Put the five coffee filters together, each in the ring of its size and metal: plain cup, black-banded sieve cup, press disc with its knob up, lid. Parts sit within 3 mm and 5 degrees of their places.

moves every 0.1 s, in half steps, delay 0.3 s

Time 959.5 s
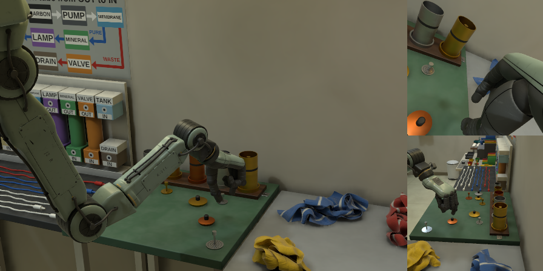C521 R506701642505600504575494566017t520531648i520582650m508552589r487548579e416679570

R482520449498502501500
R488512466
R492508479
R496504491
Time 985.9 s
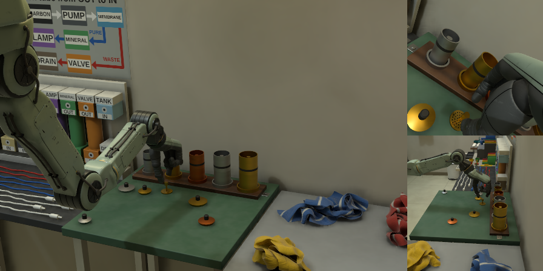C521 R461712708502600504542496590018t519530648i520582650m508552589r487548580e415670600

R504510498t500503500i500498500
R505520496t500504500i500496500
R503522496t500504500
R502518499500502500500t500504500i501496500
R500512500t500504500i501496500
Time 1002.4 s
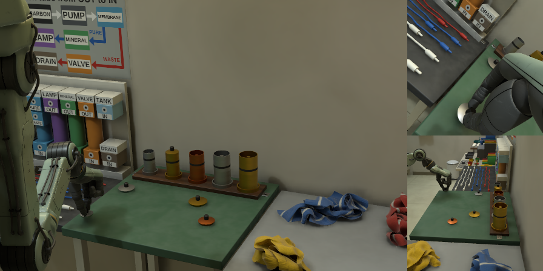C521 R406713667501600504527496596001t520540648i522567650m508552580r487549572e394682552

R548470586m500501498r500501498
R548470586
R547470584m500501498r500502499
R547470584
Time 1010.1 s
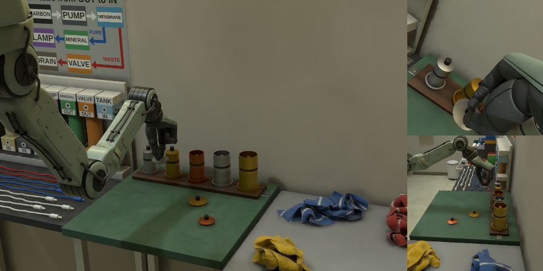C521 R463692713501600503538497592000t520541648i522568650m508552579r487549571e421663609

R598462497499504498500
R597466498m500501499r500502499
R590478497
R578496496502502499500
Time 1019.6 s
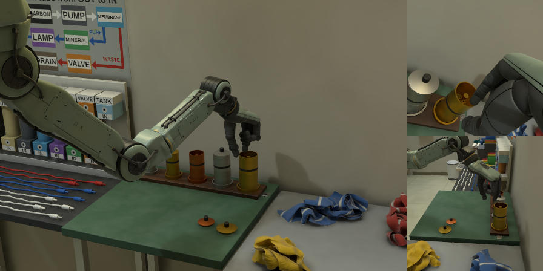C521 R520686687503600503567495574019t519530649i520582651m508553590r486549579e441659601

R473548402
R474546404499502503500
R475548410499504503500
R477550420
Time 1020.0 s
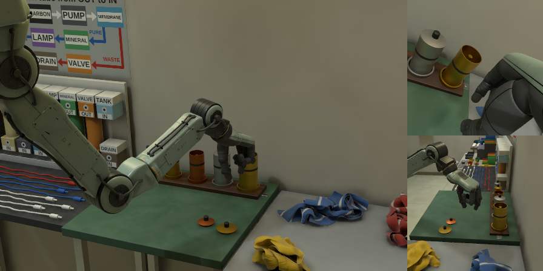C521 R514696666503600503569495572020t519529649i520583651m508553590r487549580e431671585

R483550437500502500500
R488544457500502500500t500501500
R493534477
R498522492
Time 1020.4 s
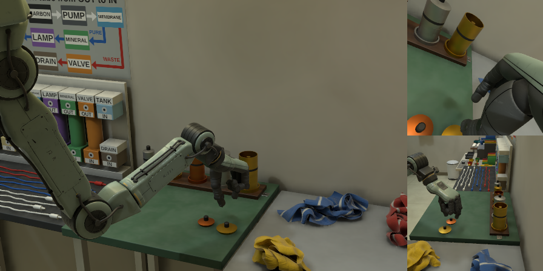C521 R509707646503600503571496570020t519529649i520583651m508553590r487549580e420677573

R499510498
hold
hold
R502510499t500502500i500496500
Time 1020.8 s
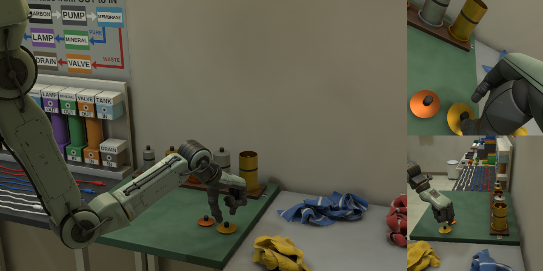C521 R508714642503600503571496570019t519530649i520583651m508553590r487549580e417678571

R503522496t500505500i500493500
R503524496
R502520499t500504500i501493500
R500514500t500504500i501493500
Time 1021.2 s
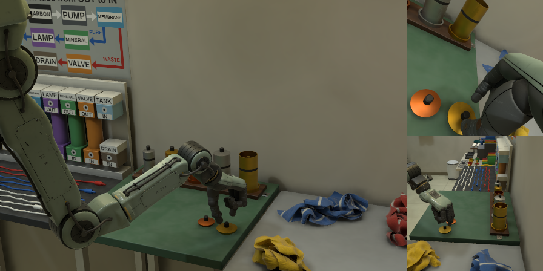C521 R508715642503600503571496570017t519531649i520581651m508553590r487549580e417678571

R498508501t500504500i501493500
Rt500504500i501493500
Rt500504500i501493500
Rt500504500i500498499
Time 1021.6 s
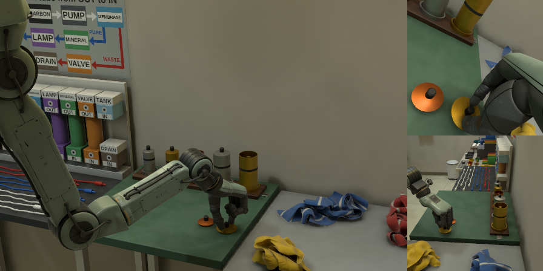C521 R508719641502600503571496570007t520536649i521573651m508553590r487549580e417679570

Rt500501500i500497499
Rt500505498i501491497m500500499r500500499
R500498500t501509497i502486496m500499496r500500496
R500490500t501513496i503484495
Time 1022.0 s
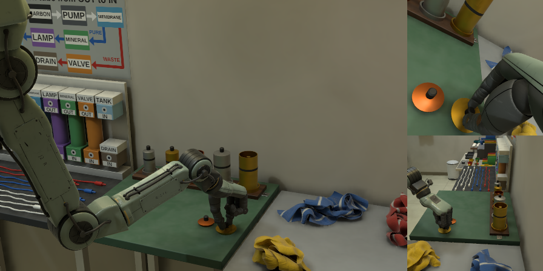C521 R508719642503600503571496570003t520539649i522569651m508553590r487549580e417679570

R501476502t501514496m500500496r500500496
R503454505m500500496r500500497
R505436515m500500496r500500497
R512426534m500500496r500500497
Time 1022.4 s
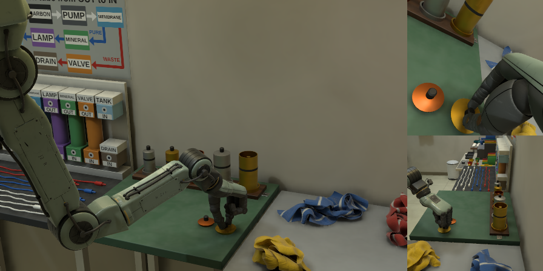C521 R508718642503600503571496570001t519538649i522566651m508552586r487549576e417679571

R520426555m500500496r500501497
R524436573
R526448583t502514496m500500496r500501497
R528456586
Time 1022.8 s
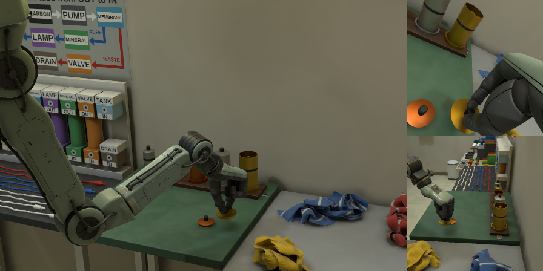C521 R510703647503600503571496570001t519539649i523566651m508552581r487549573e424675577

R529458588m500501498r500501497
R528460586
R529460588m500502499r500502498
R531460587
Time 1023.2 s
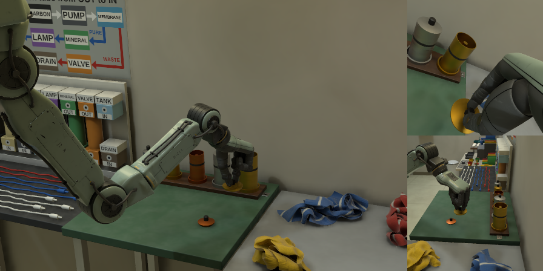C521 R516692665502600503571497570001t519539649i523566651m508552577r487550569e436667591

R529462588
R526470583
R525482575
R519502558
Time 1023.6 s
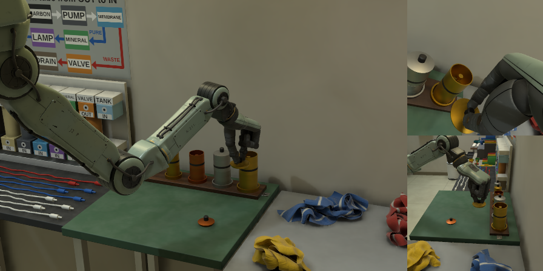C521 R523683685502600502571497570002t519539649i523566651m508554576r486552567e445654605

R514520538
R508524521
R503520507
hold
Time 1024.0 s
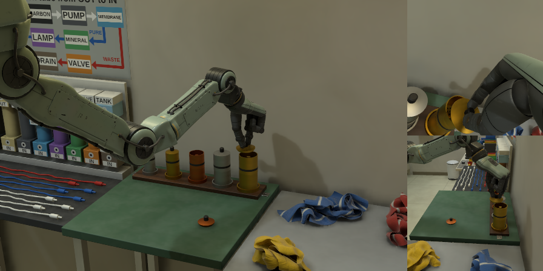C521 R527681700502600502571497570002t519539649i523566651m508554576r486552567e450643614

hold
hold
hold
R504502503t503514496i501487495
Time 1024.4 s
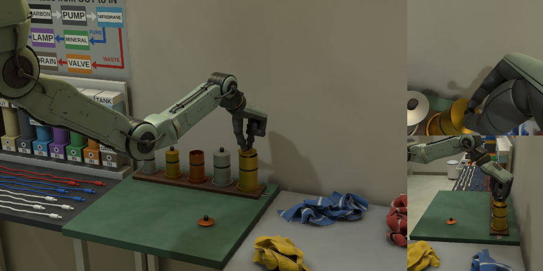C521 R528685702502600503571496570002t519539649i523566651m508554576r486552567e450643614

R505502506
R504502505
R500506500
R499508498
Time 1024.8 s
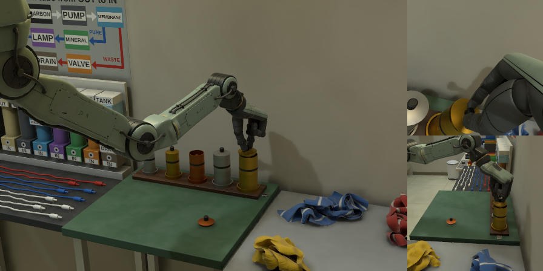C521 R528685702503600503571496570002t520539649i522566651m508554576r486552567e450642615

R500510500
R500508500
R500504500
R500502500
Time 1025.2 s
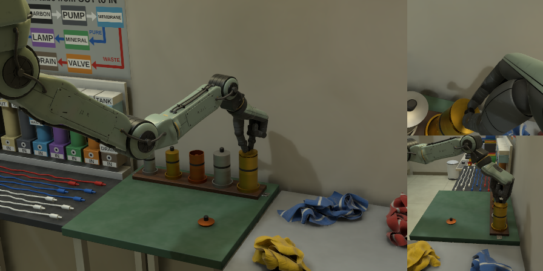C521 R529686703503600503571496570002t520539649i522566651m508554576r486552567e450643615

hold
hold
R500502500t502510497i502491497
Rt500504499i500497499
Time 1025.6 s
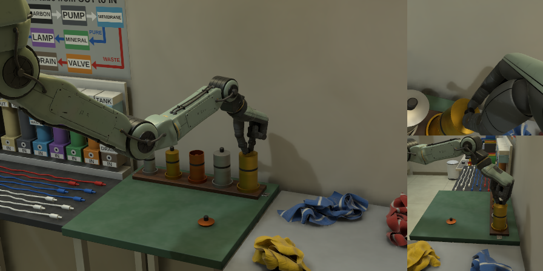C521 R529687703503600503571496570002t520539649i522566651m508554576r486552567e450643615

Rt500499500i500501500
hold
Rt500499500
R500500500t500499500i500501500
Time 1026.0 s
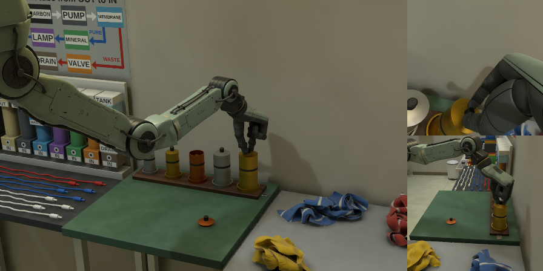C521 R529688703503600503571496570004t520537649i522568651m508554576r486552567e450643615

R499492498t500497500i499503500
R497480499t500493500i499509499m500498503r500498504
R494468492t500490500i498513499m500499504r500497507
R486464480t500491500i499512499m500499509r500497509
R473480462500498500500t500496500m500501506r500498507
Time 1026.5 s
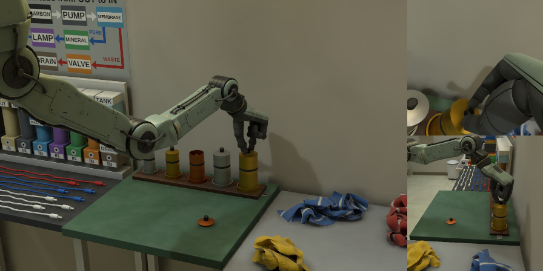C521 R529686702503600503571496570009t520534649i521571651m508554576r487552568e450643615

R461500446498496501500m500500503r500499505
R453522434498496501500t500502500m500500503r500500503
R450536428500496500500m500500503r500500502
R447542426498496501500t500502500
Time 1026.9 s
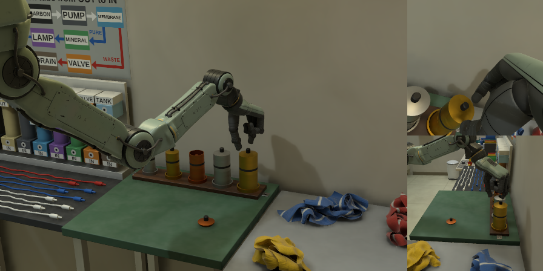C521 R523681695503600503570496571022t520527649i520583650m508553584r487548577e446651609

R447542426498494501500m500500503r500500501
R447544426499494503500
R447546426499496503500
R448546425498496501500m500500501
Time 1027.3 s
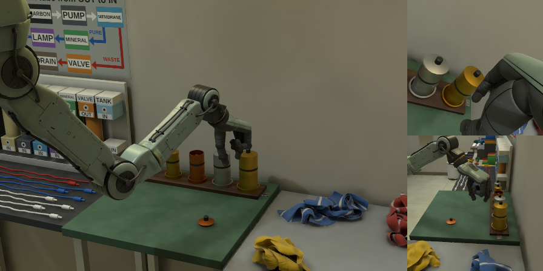C521 R511689679504600503568495573020t520529649i520583650m508553587r487548579e435665596

R450548428498494501500
R454552436
R460554444499496503500
R472552460
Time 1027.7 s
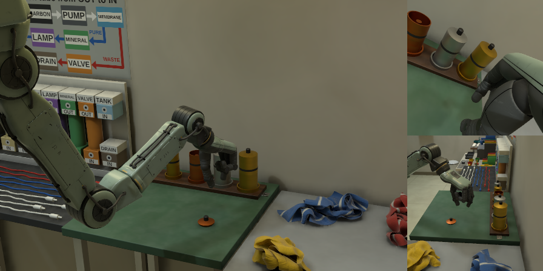C521 R500699662503600503565495576020t520529649i520583650m508553589r487548580e422675581

R484548476
R493536490
R496522497500498500500
R499510498
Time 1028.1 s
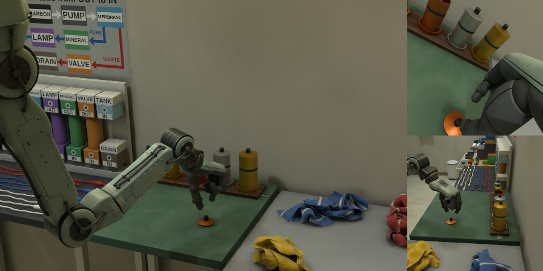C521 R493711653503600503564496577020t520529649i520583650m508553589r487548580e413679572

hold
hold
hold
R503510501t500503500i500498500
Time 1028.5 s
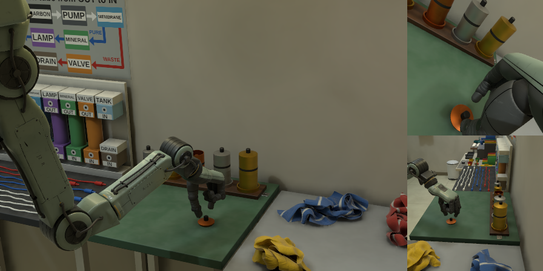C521 R493714652503600503563496578020t520529649i520583650m508553589r487548580e412679571

R504520498t500505500i500497500
R504522498
R500520500t500504500i500497500
R500514500t499504500i500497500
R499508498i500497500
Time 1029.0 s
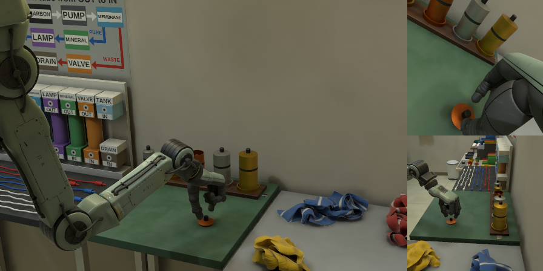C521 R493717652502600503563496578015t520532649i520581650m508553589r487548580e412680571

Rt499504500i500497500
Rt500504500i500497500
Rt500504500i500497500
Rt500504500i500496500
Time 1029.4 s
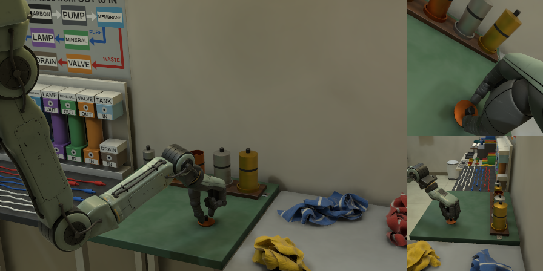C521 R493719652502600503563496578009t519537649i521578650m508553589r487548580e411680570

Rt500504500
R501498502t500504500i500496500
R499490503t500504500i500496500
R499478507t500502499i500498499
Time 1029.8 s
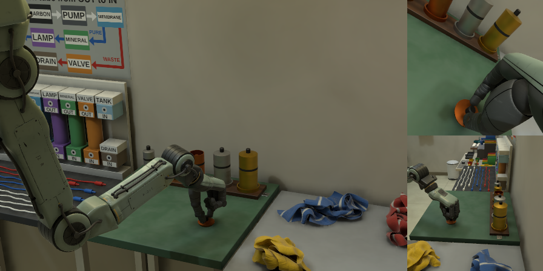C521 R493719652502600503563496578003t519541649i521574650m508553589r487548580e411680570

R497466526t501506498i501494498m500500498r500500498
R497458548t502511496i502490496m500500496r500500496
R495454569t502512496i502489497
R492456581t501512496m500500496r500500496
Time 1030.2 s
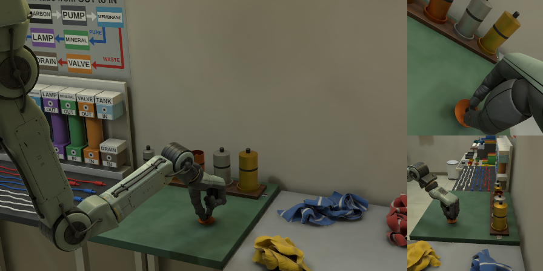C521 R493716654503600503563496578001t519543649i521572650m508553589r487548580e413679572

R491456588m500500496r500500497
R490456589t501511497m500500496r500500497
R491454588i501488496m500500496r500501497
R491454588
